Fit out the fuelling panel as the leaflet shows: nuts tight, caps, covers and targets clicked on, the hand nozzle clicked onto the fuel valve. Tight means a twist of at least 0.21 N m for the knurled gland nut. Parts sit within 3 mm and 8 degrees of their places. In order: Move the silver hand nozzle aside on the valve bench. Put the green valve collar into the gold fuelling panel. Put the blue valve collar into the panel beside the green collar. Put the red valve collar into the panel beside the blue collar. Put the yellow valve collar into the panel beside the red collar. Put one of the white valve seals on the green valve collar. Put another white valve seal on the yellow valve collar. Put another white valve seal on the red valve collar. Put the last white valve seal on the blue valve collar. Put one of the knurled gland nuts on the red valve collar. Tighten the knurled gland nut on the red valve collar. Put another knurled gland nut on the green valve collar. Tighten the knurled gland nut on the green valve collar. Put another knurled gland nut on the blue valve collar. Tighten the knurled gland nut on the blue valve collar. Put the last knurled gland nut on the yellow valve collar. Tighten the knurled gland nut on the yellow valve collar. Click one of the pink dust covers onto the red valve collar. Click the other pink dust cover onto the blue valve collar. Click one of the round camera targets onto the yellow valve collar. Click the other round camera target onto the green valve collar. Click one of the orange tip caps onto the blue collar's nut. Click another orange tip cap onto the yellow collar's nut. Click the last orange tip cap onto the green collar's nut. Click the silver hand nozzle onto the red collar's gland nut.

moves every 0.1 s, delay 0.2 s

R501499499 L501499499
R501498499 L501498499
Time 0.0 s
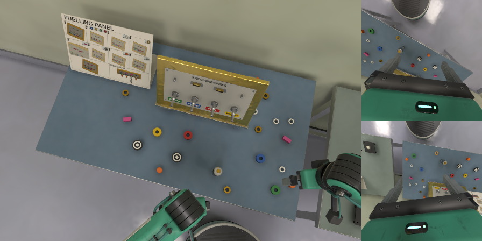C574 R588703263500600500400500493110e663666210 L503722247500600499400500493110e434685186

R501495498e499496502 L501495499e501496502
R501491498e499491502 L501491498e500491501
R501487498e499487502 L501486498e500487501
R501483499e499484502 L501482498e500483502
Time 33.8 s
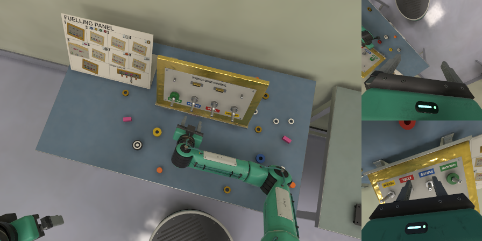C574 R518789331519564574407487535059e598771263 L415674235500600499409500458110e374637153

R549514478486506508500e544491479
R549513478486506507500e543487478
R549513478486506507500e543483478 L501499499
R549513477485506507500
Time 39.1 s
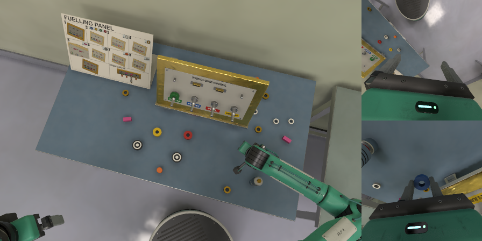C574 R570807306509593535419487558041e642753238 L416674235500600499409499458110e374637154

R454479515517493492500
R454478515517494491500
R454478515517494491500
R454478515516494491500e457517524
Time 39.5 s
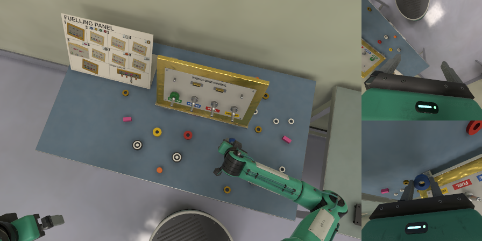C574 R551798313516580557413484546041e625766246 L416674235500600499409499458110e374637153

R454477515516494491500e455513525
R454477514516495491500e455511524
R454477514516496490500e453508523
R454477515516496490500e454504522
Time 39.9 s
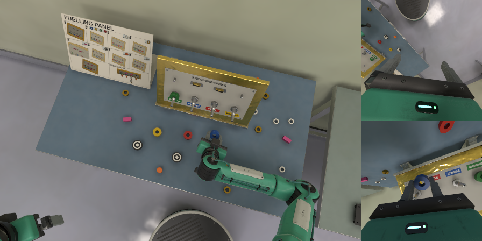C574 R531789320520562576407487535041e606773257 L415674235500600499409499458110e374637153

R457479518516496489500e458500521
R463483521515496490500e464497519
R481492524510497493500
R498501523505498497500
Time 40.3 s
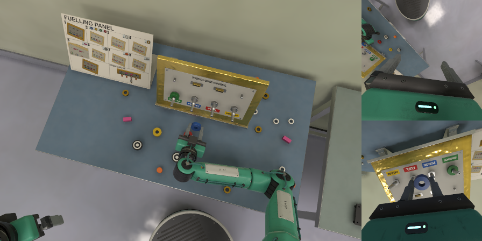C574 R512780328524539589404495528041e588773266 L415674235500600499409500458110e374637153

R506503515502499499500
R505501505501500500500
hold
hold
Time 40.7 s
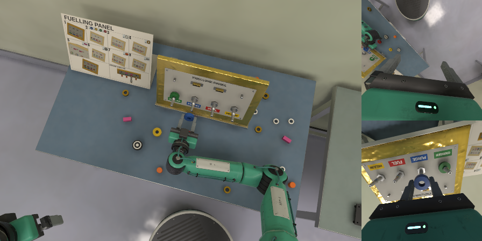C574 R509779336524531592403498526041e587772267 L415674235500600499409500458110e374637153

R502501505
R504503512
R506504515
R506504515501500500500
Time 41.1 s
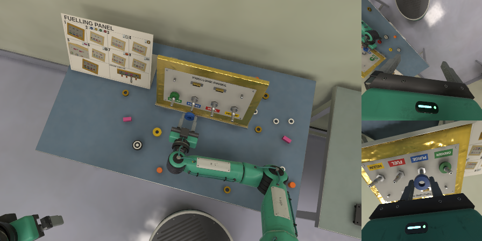C574 R510780337524531592404498526041e587771268 L415674235500600499409500458110e374637153

R507505519
R507507523e500494506
R508508526e500493507
R508508525
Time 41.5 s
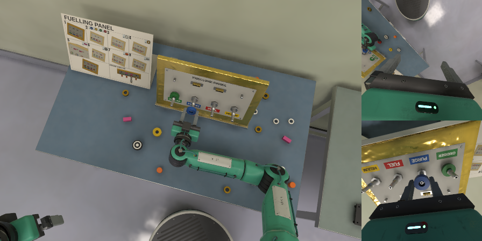C574 R512783345525530592404498527041e588770269 L415674235500600499409500458110e374637153

R506505518
R503502510
R502500503
hold
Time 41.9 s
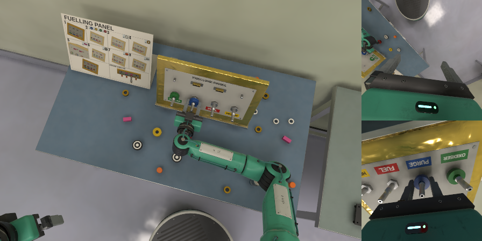C574 R515786355525530592404498526041e588768270 L415674235500600499409500458110e374637153

hold
hold
R501500502500500500513
hold
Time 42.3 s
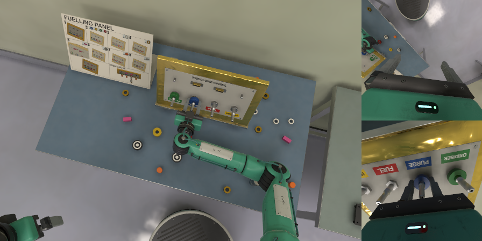C574 R515786355525530592404498526041e588768270 L415674235500600499409500458110e374637153

hold
hold
R500498495
R497494485
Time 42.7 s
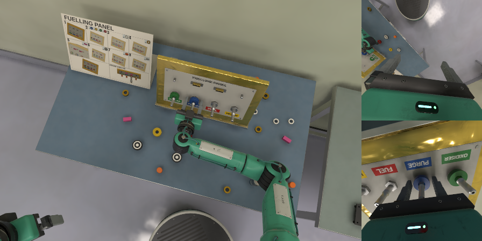C574 R515786356525530592404498527054e588768271 L415674235500600499409500458110e374637153

R494491473498500500500
R492491464494499500500e498503497
R491494462490499499500e497503498
R494503472486498498500
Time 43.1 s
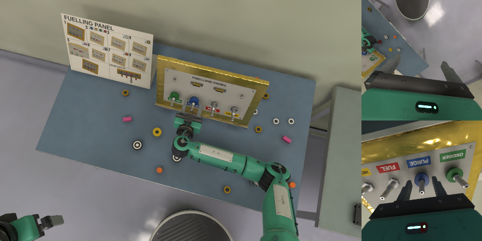C574 R513784348524532591403499526054e588770269 L415674235500600499409500458110e374637153

R497511485483497498503
R500515492482497498500
R500516493481497498504
R500516493481496499500
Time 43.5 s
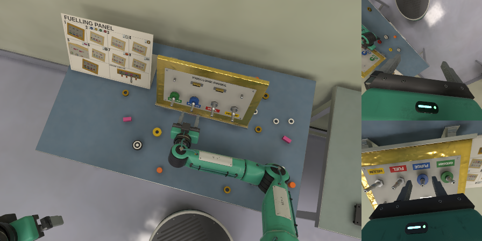C574 R510786338522550584403506522057e588771269 L415674235500600499409500458110e374637153

R499514492482496499500
R499515491483495499500e498497503
R499515492483495500500e499496504
R500515492482495501500
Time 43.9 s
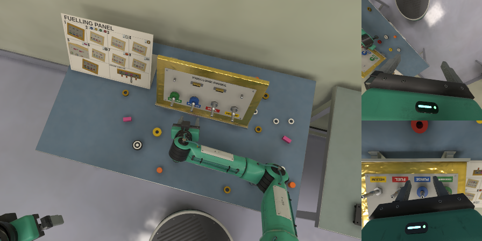C574 R510793335519571568402513513059e587770269 L415674235500600499409500458110e374637153

R500514491482495501500
R499514491482494501500
R499514491483493501500
R499514491483493501500
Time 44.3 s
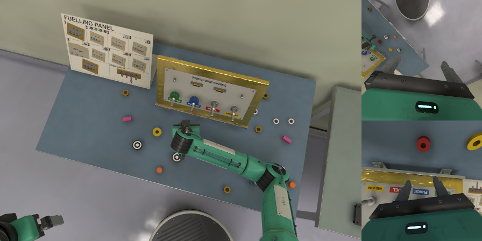C574 R509800332513586549401514501059e587770270 L415674235500600499409500458110e374637153

R499514491483494502500
R499513491483494503500
R499513491483493503500
R499515491483493503500
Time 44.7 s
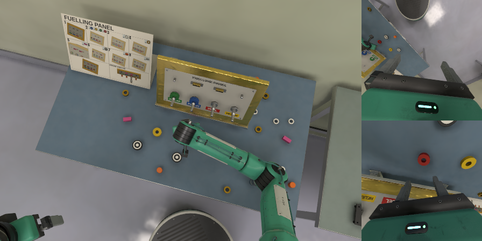C574 R508806328507596527401510488059e585770270 L415674235500600499409500458110e374637153

R499518491484494503500
R500521493489495503500
R501521496494497502500
R501514498
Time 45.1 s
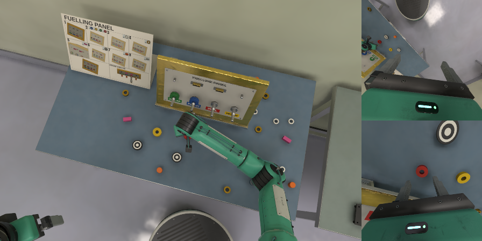C574 R508814325501600504403502477059e583771270 L415674235500600499409500458110e374637153

R501504499499500500500
hold
hold
R501506500
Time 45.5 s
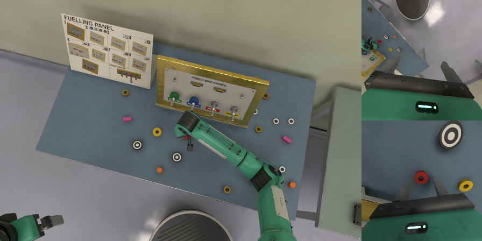C574 R508819325500600500403500475059e582771269 L415674235500600499409500458110e374637153

R502512501
R502516501
R501515500
R501512499
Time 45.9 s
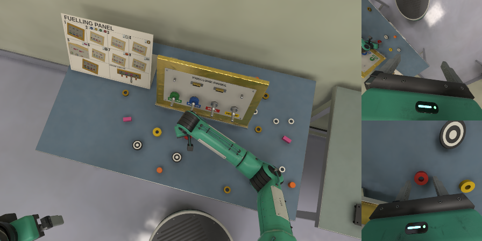C574 R508822325500600500403500475059e582772268 L415674235500600499409500458110e374637153

R501508499
hold
hold
hold
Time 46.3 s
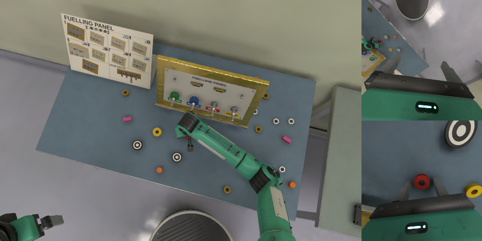C574 R508827325500600500403500475059e582773267 L415674235500600499409500458110e374637153

R500499499501500500460
R500499499500500500460
R501499499500500500460
R501499499500500500490
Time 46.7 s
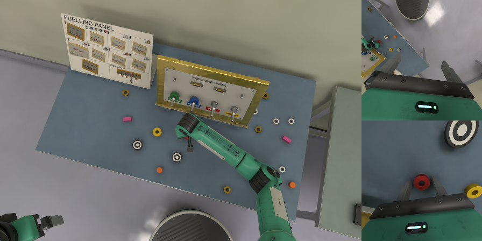C574 R508827325500600500403500475040e582773267 L415674235500600499409500458110e374637153

R501499499500500500490
R501499499500500500490
hold
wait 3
R500484500502501500500
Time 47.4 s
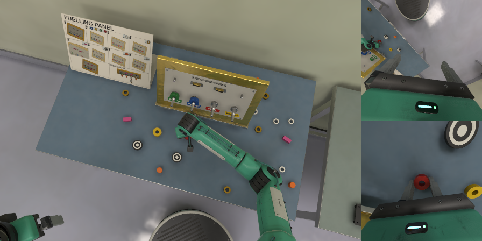C574 R508827325500600500403500475039e582773267 L415674235500600499409500458110e374637153

R501470501505502499500
R504466501510504498500
R509470500514506497500e514495502
R511475499517507496500
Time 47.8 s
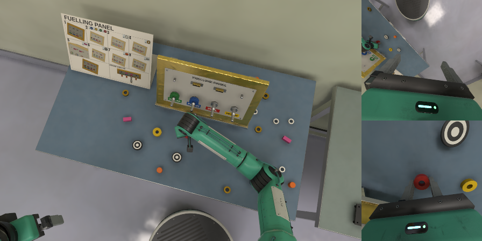C574 R509818326502600508402503479039e584772268 L415674235500600499409500458110e374637153

R511478499518507497500
R511480498518507498500
R512480498518507498500
R511480499518507498500
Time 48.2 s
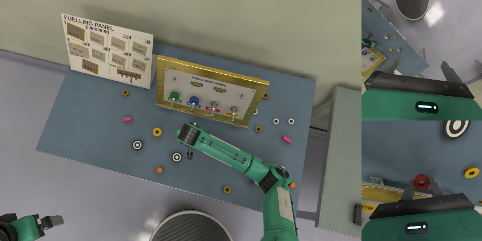C574 R513808325508594532401512491039e591771267 L415674235500600499409500458110e374637153

R511480499518507498500
R511479498518506499500
R512478498518506500500
R512478498519506500500
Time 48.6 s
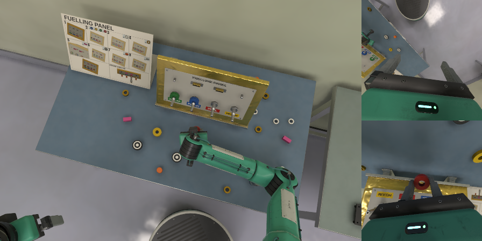C574 R518799325515582555401514505039e596771264 L415674235500600499409500458110e374637153

R511478497519505500500
R511478497519505501500
R512478497519505501500e510497498
R511477497519504501500
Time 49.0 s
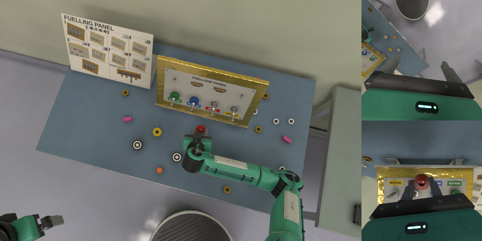C574 R523790324520564574402511517039e601771262 L415674235500600499409500458110e374637153

R511477498519504501500
R512479500519504502500
R512482504518503502500
R511491513513501501500
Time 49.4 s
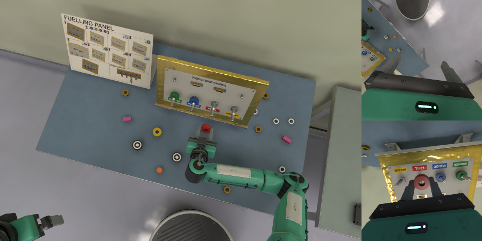C574 R528781324524542588403503525039e606770260 L415674235500600499409500458110e374637153

R509501519507501501500
R505503514
R502501505501500500500
hold
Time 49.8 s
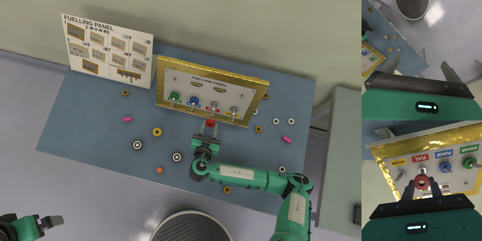C574 R531780330525531592404498527039e608769260 L416674235500600499409500458110e374637153

hold
R501499505e500496504
R502501512
R504503515
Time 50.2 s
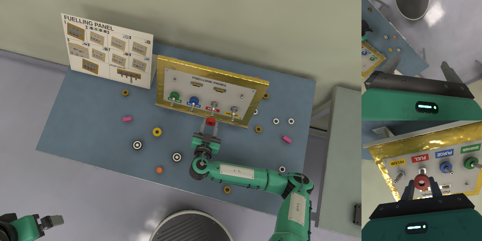C574 R531780331525530592404498527039e609768260 L416674235500600499409500458110e374637153

R505504515
R506505518
R507507523
R507507526
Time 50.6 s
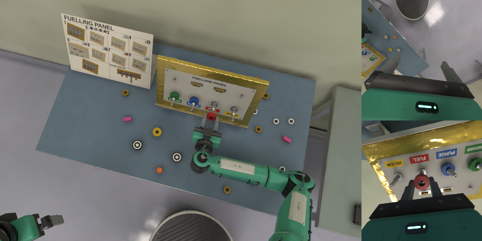C574 R533782338525531592404498527039e609767262 L415674235500600499409500458110e374637153

R507507525
R505505518e500495506
R504503510
hold
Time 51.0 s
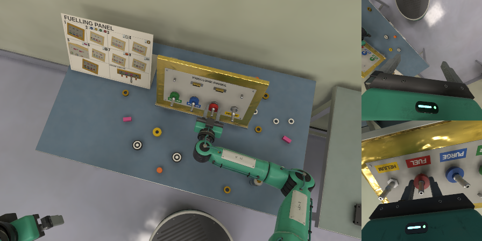C574 R536785349525530592404498527039e609765263 L416674235500600499409500458110e374637153

R501500501
hold
hold
R501500501500500500513
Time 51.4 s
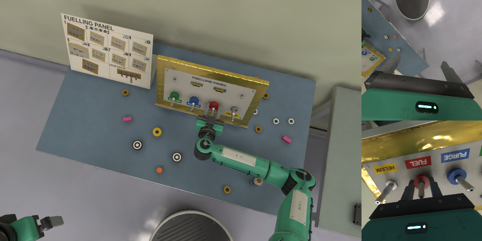C574 R536785349525530592404498527039e609765264 L415674235500600499409500458110e374637153

hold
hold
hold
R499496491
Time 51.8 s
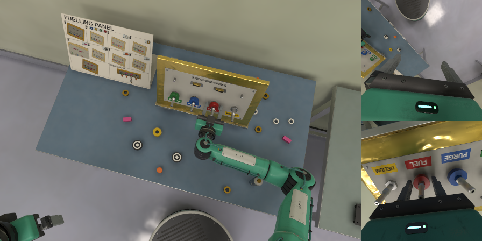C574 R536786350525531592404498527052e609765264 L415674235500600499409500458110e374637153

R495492478
R489490466497499499500
R484490458493499499500
R479495464489498499503e487507502
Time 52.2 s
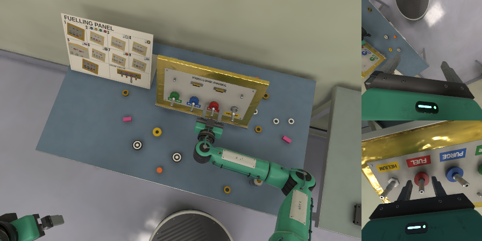C574 R534783342525532592403499526052e609766263 L416674235500600499409499458110e374637153

R475505480485498498500e478506508
R471512493482497498503
R470515498481497498500
R471515498481496499500
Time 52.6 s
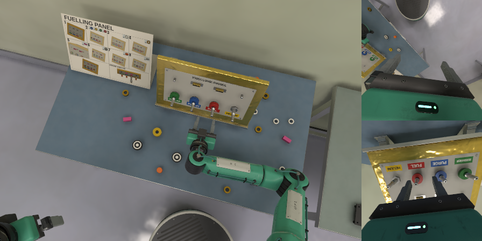C574 R523785332522550584403506522056e601769264 L415674235500600499409500458110e374637153

R471515498482496499500
R471515497482495499504
R470514497482495500500e469500510
R470514497482494500500
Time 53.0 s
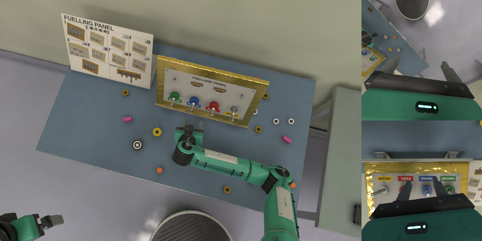C574 R510792332519570569402513513060e588771268 L415674235500600499409500458110e374637153

R470514498482494500500
R469514497482494501500
R469514496482494502500
R470513496483494502500
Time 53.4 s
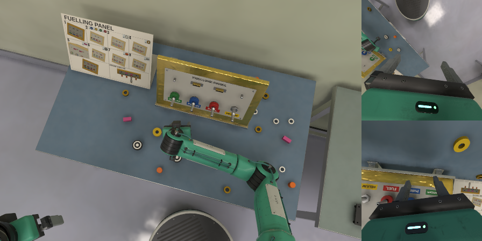C574 R497798331513586549401515501060e574771271 L415674235500600499409500458110e374637153

R470513497483493502500
R469513497483493502500
R469513496483493503500
R470515496483493504500
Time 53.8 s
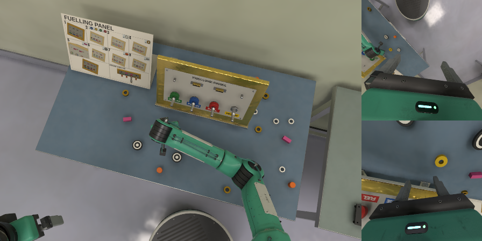C574 R483805330507596526401511487060e560769273 L415674235500600499409500458110e374637153

R473519497483493504500
R480523497487495503500
R491525498493497502500
R499520498497498501500
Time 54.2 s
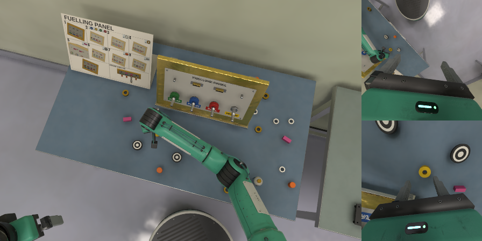C574 R471813329501600503403502476060e547766274 L415674235500600499409500458110e374637153

R502509499499499501500
hold
hold
hold
